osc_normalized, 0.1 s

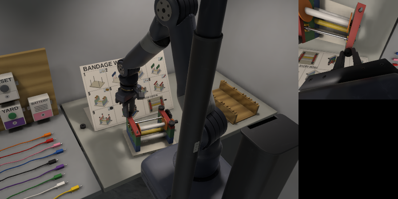R 406 105 133, 0 0 -100, -43 91 0, 24. Base. Camera -409 462 851, 71 -39 -59, -46 -89 4

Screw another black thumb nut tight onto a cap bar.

[0.000, -0.001, 0.000, 0.011, -0.001, 0.352, 0.37, 0.000, 0.000, 0.000]
